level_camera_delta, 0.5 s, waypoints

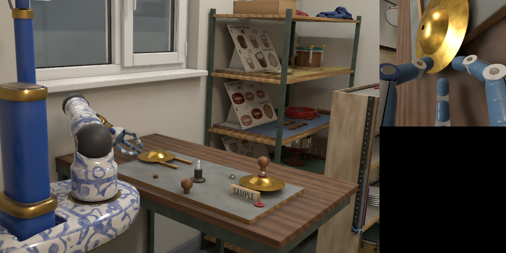R -209 531 1794, 85 45 -26, -43 89 13, 28, tips 0 -22 147, 19 11 147, -19 11 147. Base. Camera 1433, 1 23 97, 100 -3 0

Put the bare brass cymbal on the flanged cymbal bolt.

R495513503498497491499t500500500i500500500m500500500
